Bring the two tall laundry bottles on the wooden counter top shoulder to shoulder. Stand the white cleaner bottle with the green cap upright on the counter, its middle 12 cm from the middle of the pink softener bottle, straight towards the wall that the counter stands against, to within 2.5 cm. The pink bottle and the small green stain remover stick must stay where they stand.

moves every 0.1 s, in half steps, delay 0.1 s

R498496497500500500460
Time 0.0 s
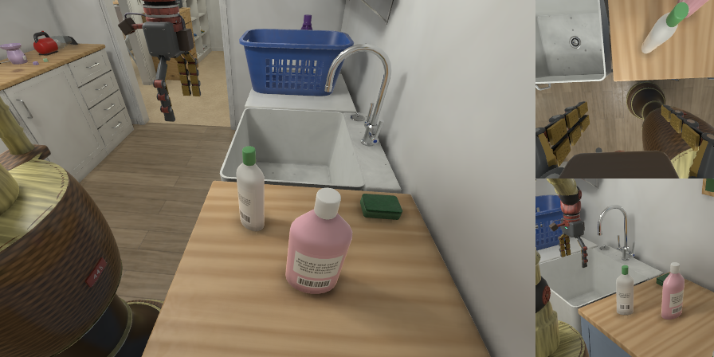C540 R451565395499600500490500400132e381437345

R506496491500506500460
R520496479500514500460
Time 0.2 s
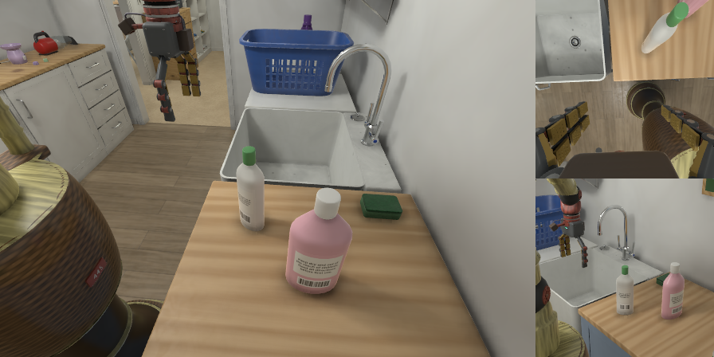C540 R451565394499600500490500401132e381437345

R539496464500524500500
R557494452500532500461
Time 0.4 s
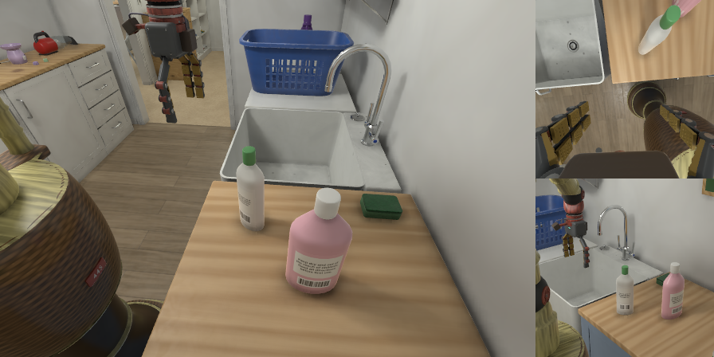C540 R455565391499600500480500402122e383437345

R569494442499536498500
R576494437499536498500
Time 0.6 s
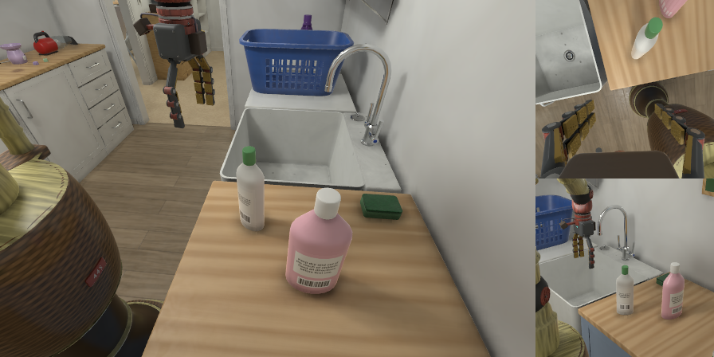C540 R461565387499600501471500404110e385437345

R579496435499536498500
R578496433499536498500
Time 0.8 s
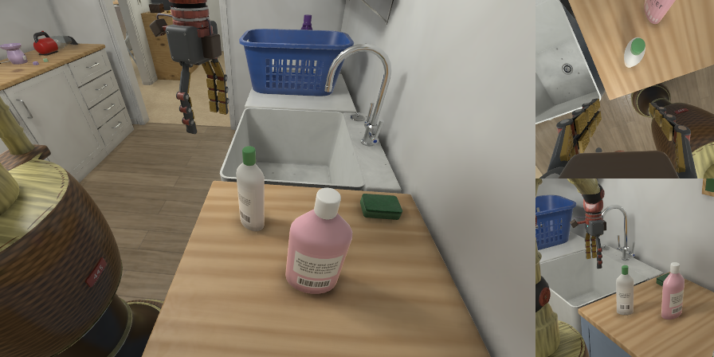C540 R469565380499600501458500409092e389438344

R575498436498536497500
R570498439498536497500
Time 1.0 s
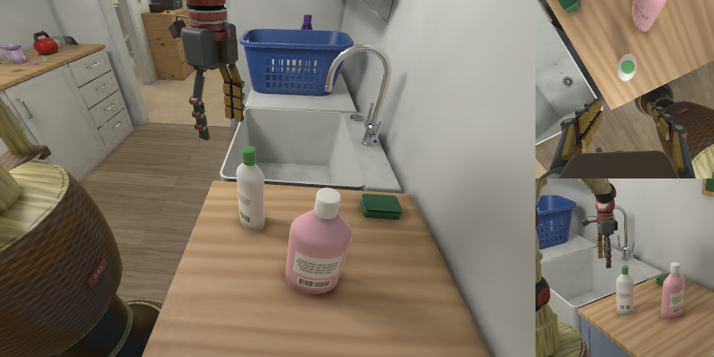C540 R480565372499600501444500417090e396440343

R559498448499532498500
R544496461499528498500
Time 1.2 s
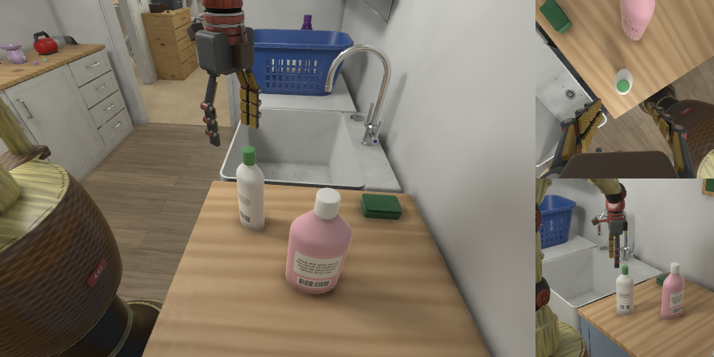C540 R487565366499600501434500425090e401441342

R526496478498518497500
R508496490
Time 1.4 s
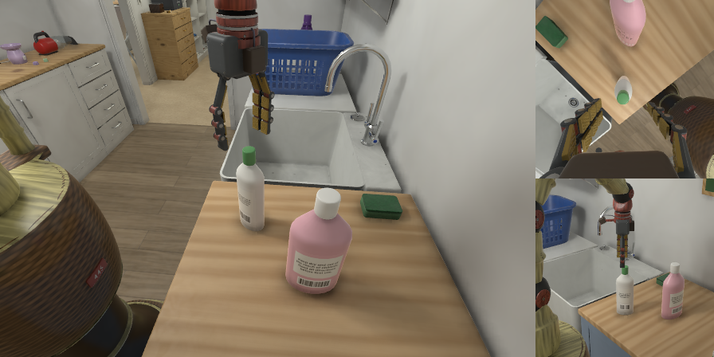C540 R490565364499600501429500430090e402442342

hold
hold
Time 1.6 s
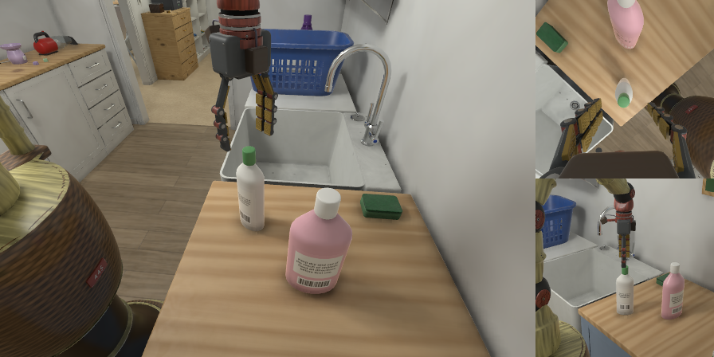C540 R490565363500600500428500431090e403442342

R499496498500500500500
hold
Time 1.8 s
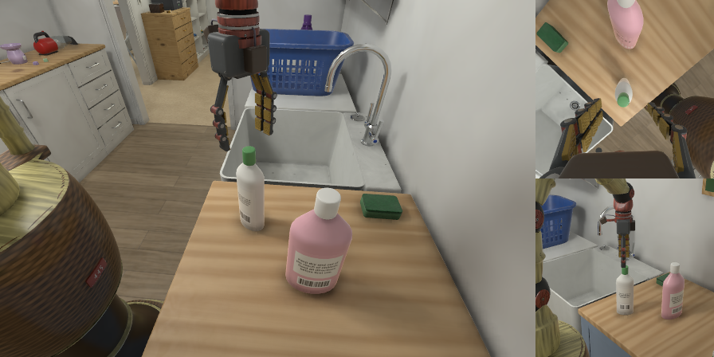C540 R490565364500600500428500431090e403442342

R499502498
R499518498
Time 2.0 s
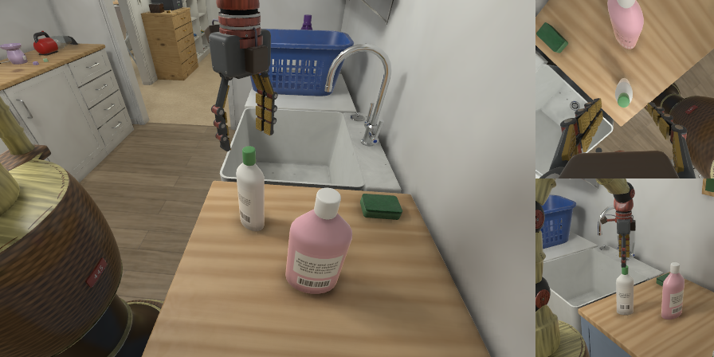C540 R491565364500600500428500431090e403442342

R501536497
R503556498
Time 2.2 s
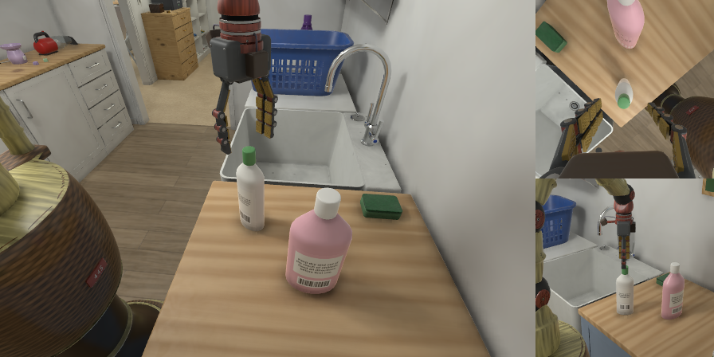C540 R491568364500600500428500431090e404442342

R503570498
R501580497
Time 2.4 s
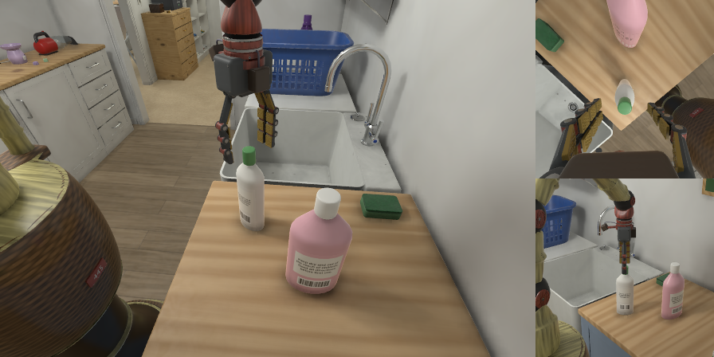C540 R492574364500600500428499431090e407444343

R499578498502500499500
R494570499
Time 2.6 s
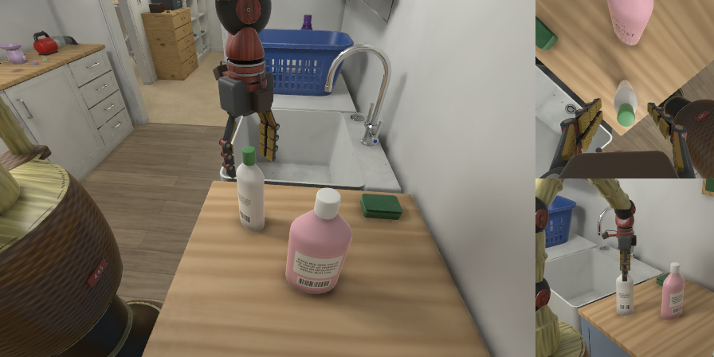C540 R492583363499600500428499431090e412447344

R496558498
R496544498
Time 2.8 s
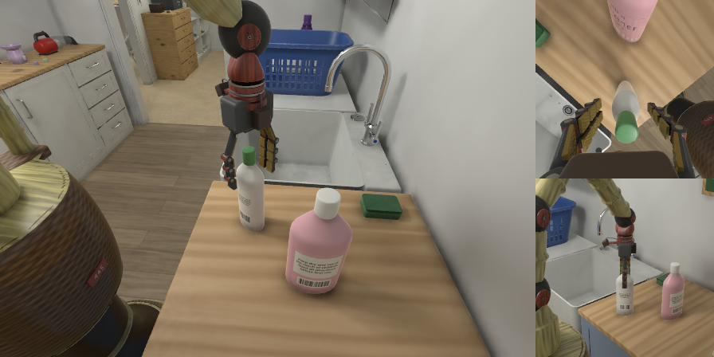C540 R492591364499600500428499431090e416450345

R497528499
hold
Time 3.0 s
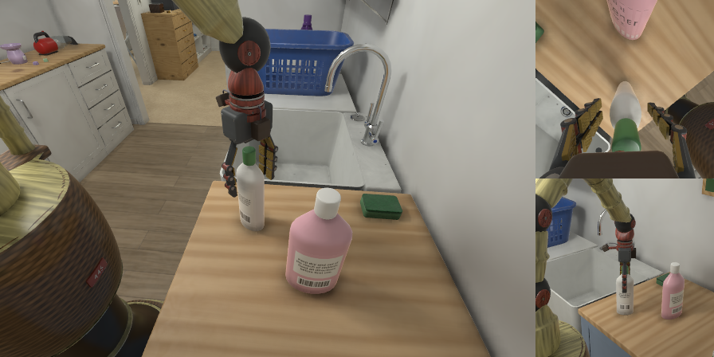C540 R492596364499600500428500431090e419453346

R496500498
hold
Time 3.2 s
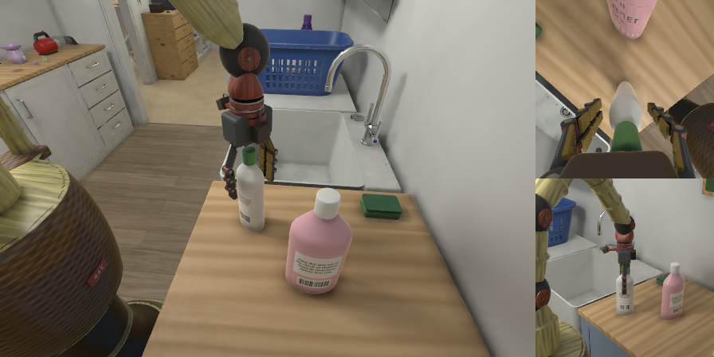C540 R492597364500600500428500431090e420453346

R498496497500500500460
R499496498500500500460
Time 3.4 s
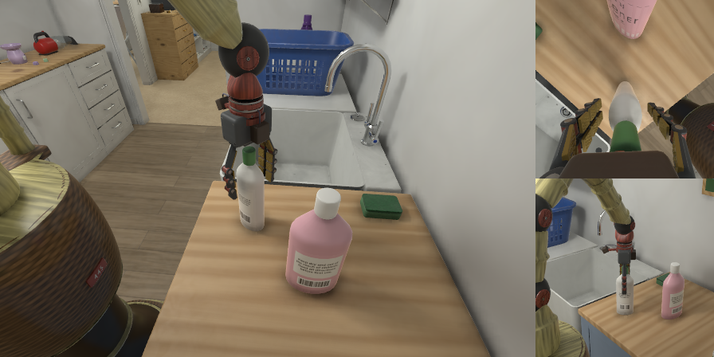C540 R492597364500600500428500431090e419453346

R499498498500500500460
hold
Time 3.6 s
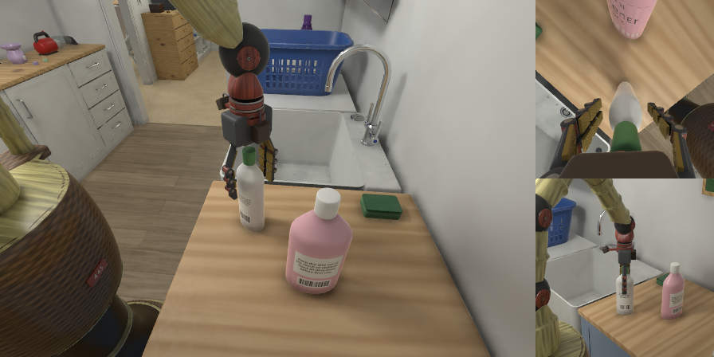C540 R492597364500600500428500431089e420453346

R496496498500500500460
R496496498500500500460
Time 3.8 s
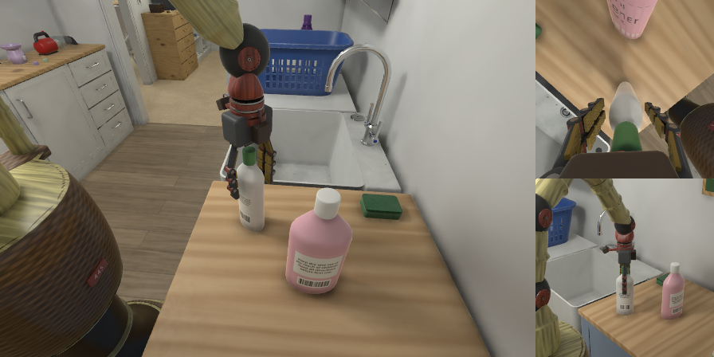C540 R492597364500600500428500431076e420453346

hold
R499496498
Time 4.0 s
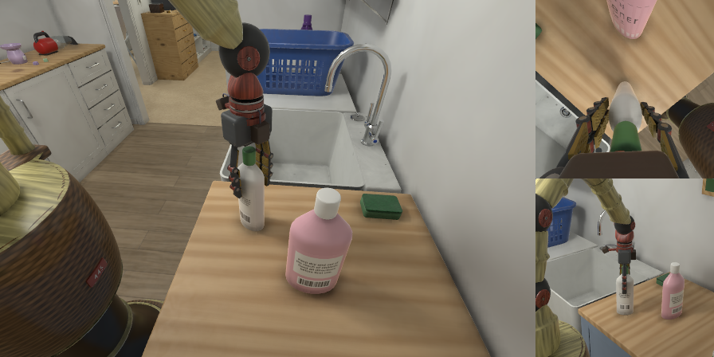C540 R492597363499600500428500431058e420453346

hold
hold
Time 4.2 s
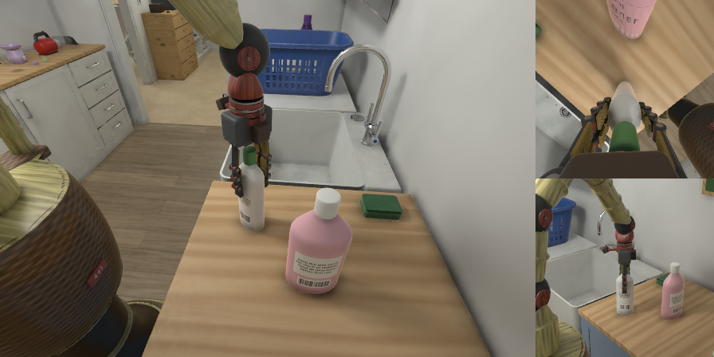C540 R492597363499600500428499431052e420453346

hold
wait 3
R498494497
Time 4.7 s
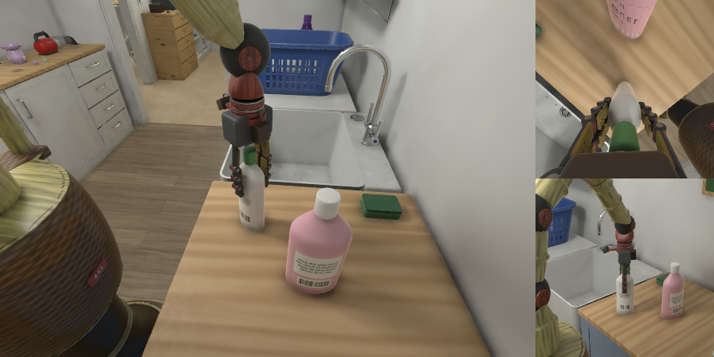C540 R492597364499600500428499431052e420453346

R496492498
hold
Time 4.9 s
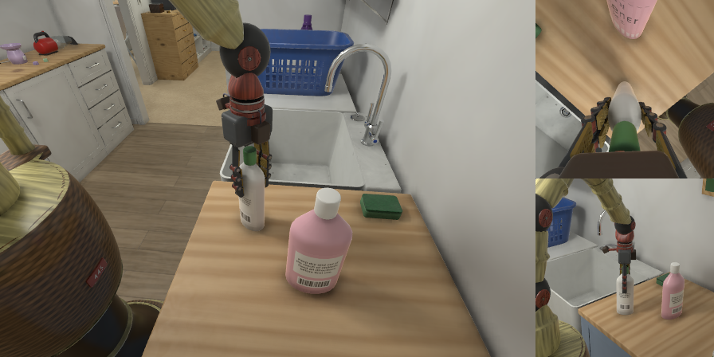C540 R492597363499600500428500431052e420453346

hold
hold
R498472497
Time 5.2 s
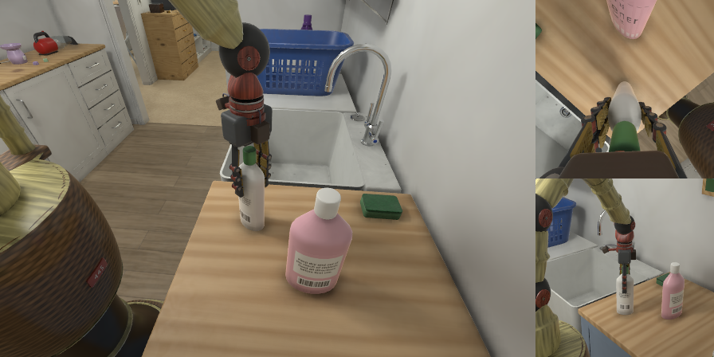C540 R492597363499600500428500431052e419453346

R498450497
R498438497
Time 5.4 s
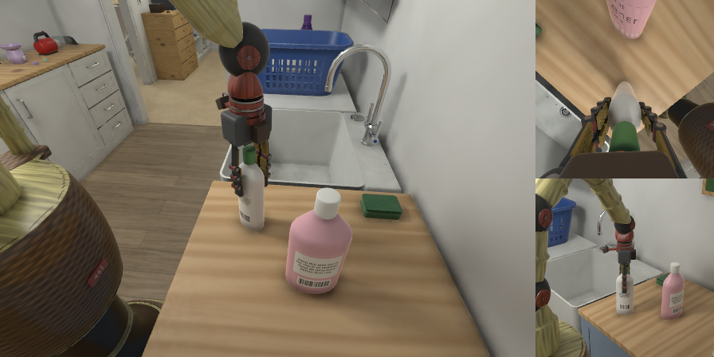C540 R491595363499600500428499431052e419453346

R496440498
R499458498
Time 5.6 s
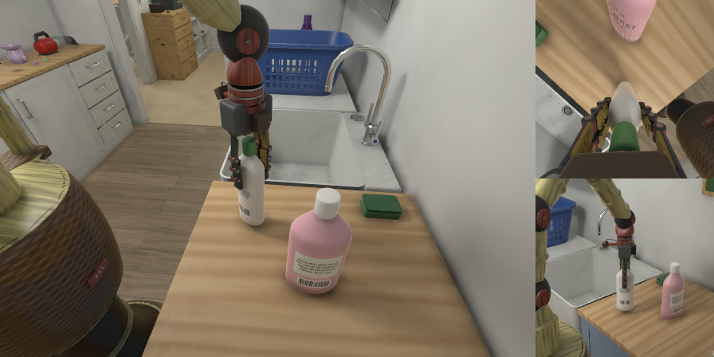C540 R491589363499600500428500431052e415450345

hold
hold
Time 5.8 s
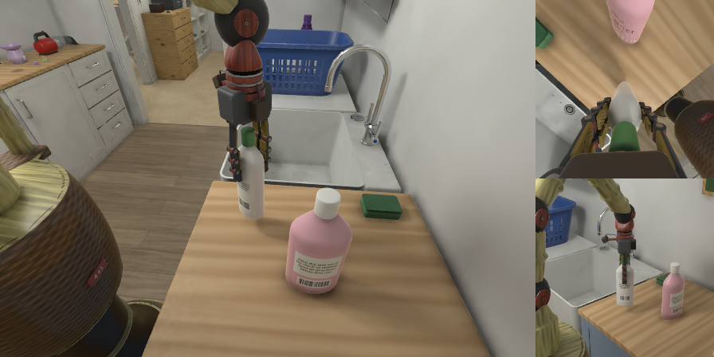C540 R491585363500600500428500431052e413448344

hold
R514492493501496497500
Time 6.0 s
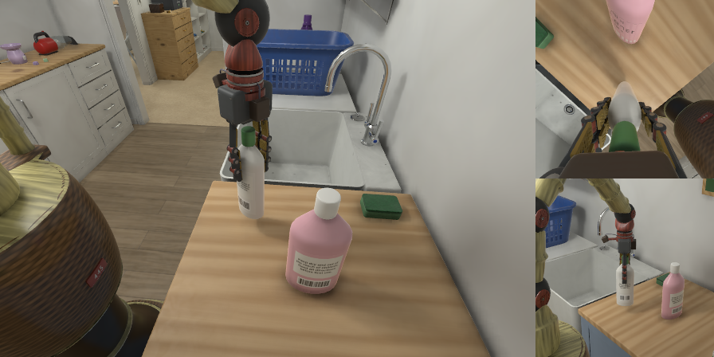C540 R492585363499600500428500431052e413448344

R534492487501490497500
R560492482500484500500
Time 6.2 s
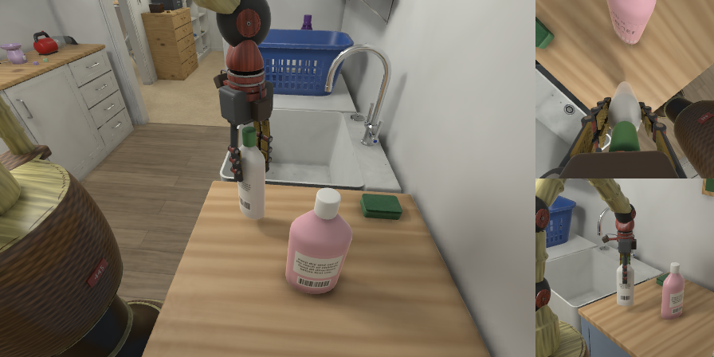C540 R493585363500600500429500430052e414449344

R578494477500478500500
R593494477499476498500
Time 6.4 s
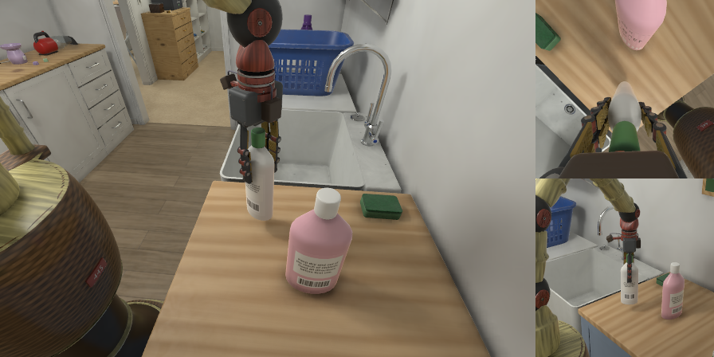C540 R499585361499600500433500426052e418451344

R594494475501476497500
R595492477501474497500
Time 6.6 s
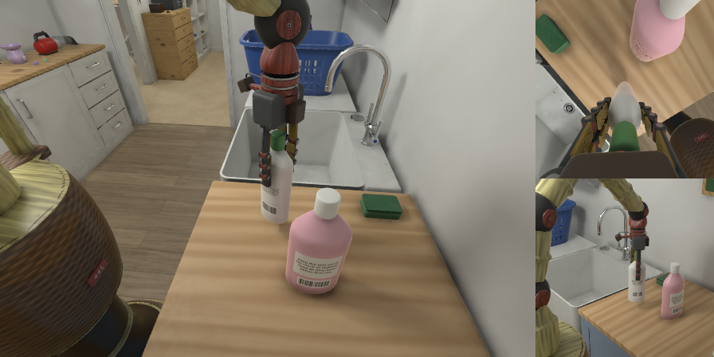C540 R509585359499600500440500420052e425454343

R596492474501474497500
R595492473499476496500
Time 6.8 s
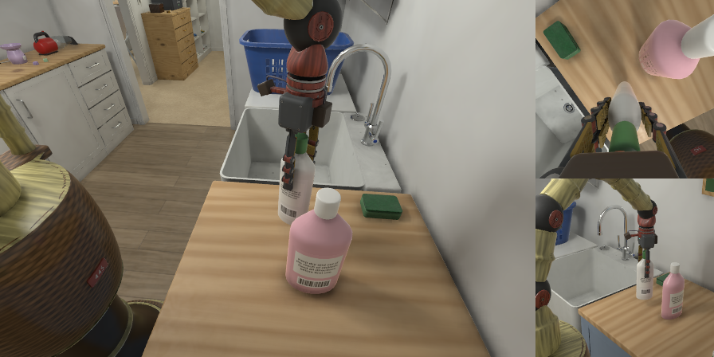C540 R519585357499600501448500415052e432459343

R594494468499476496500
R591492461499474498500
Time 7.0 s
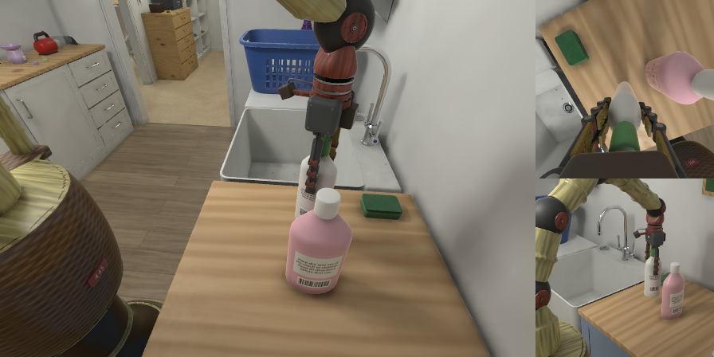C540 R530585354499600500456500410052e439464342

R588492451499474498500
R576494437501476497500
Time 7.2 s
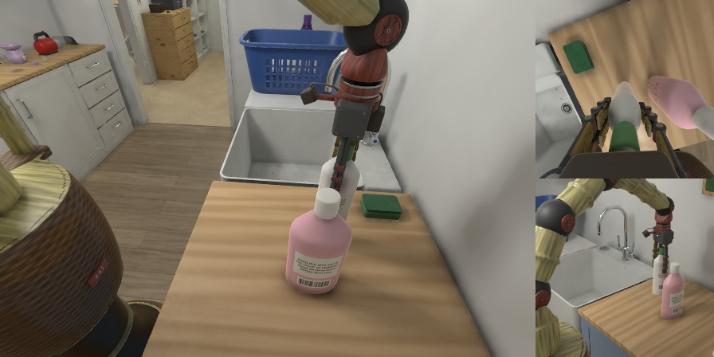C540 R540585350499600500465500407052e445470340

R560494424501476497500
R538492410501476497500
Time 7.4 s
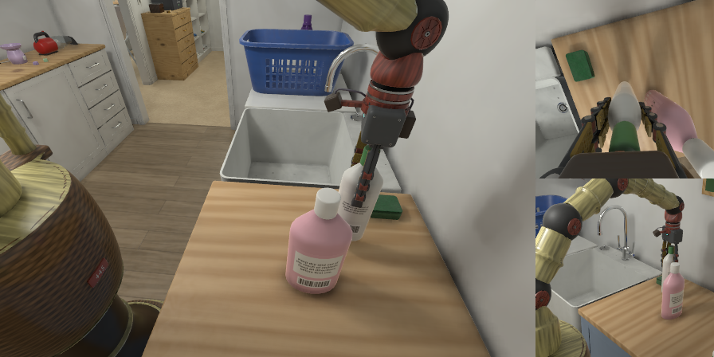C540 R549585344499600500473500404052e451476338

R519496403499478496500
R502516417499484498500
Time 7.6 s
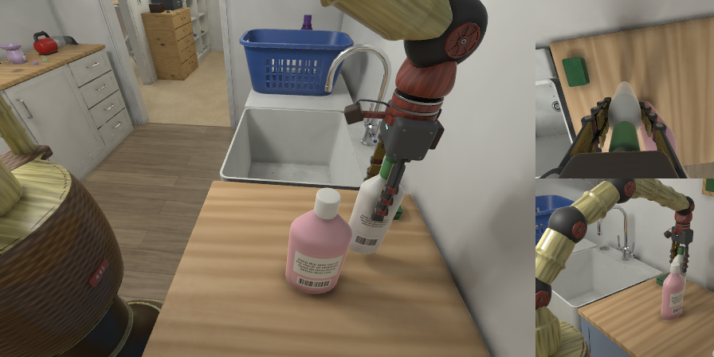C540 R554585335500600501482501402052e454480333

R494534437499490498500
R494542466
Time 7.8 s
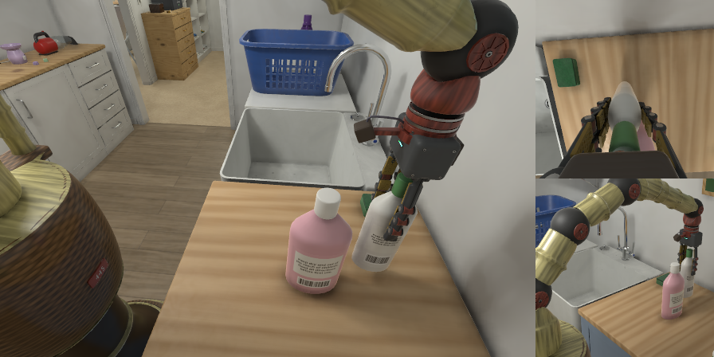C540 R555586325501600501489501401052e455481329

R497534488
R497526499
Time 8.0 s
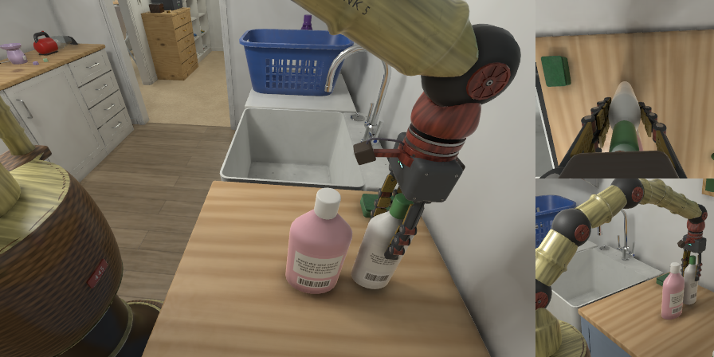C540 R555591321501600501491501400052e456483327

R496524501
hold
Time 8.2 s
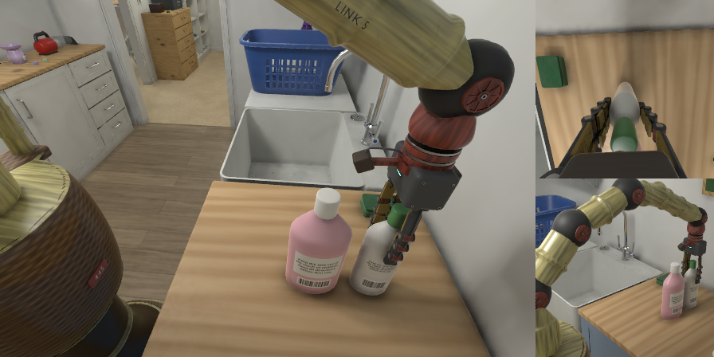C540 R555594321501600500490500400052e457484327

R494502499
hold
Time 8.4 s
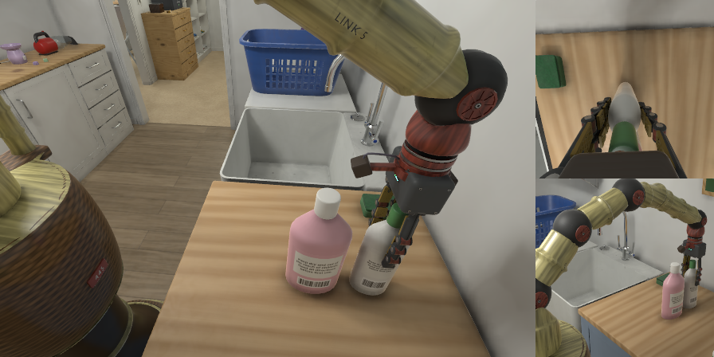C540 R555596321501600500490500400052e457485327

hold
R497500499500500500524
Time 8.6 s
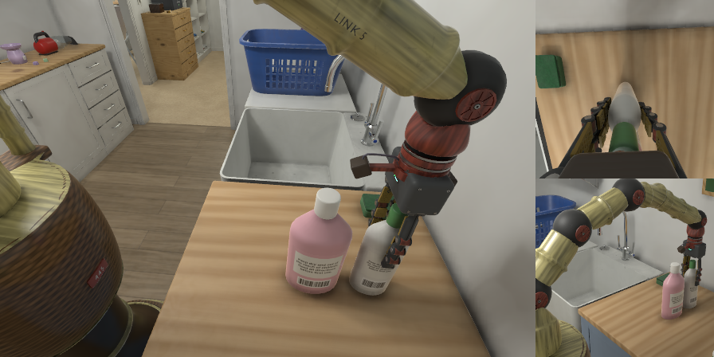C540 R555596321501600500490500400052e457485327

hold
hold
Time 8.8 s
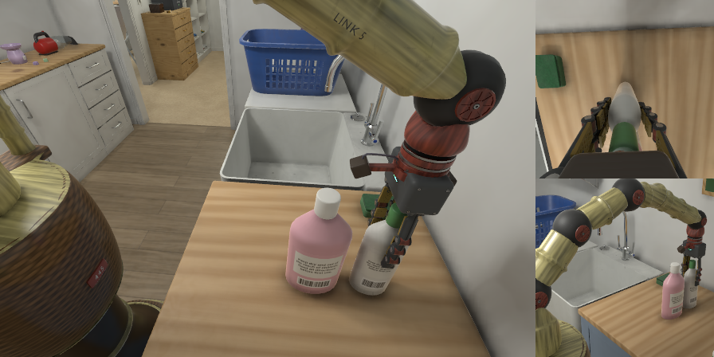C540 R555596321501600500490500400052e457485327

hold
hold
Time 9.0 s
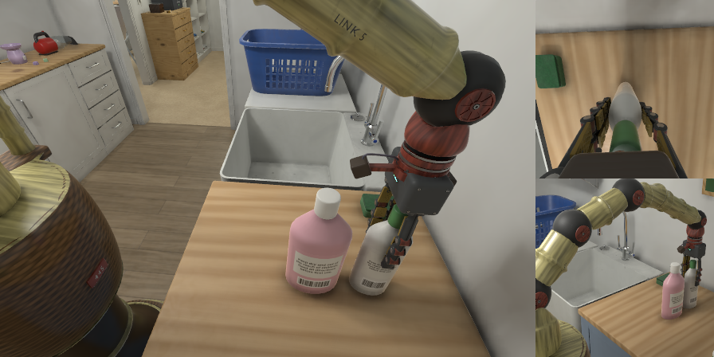C540 R555596321501600500490500400057e457485327

hold
hold
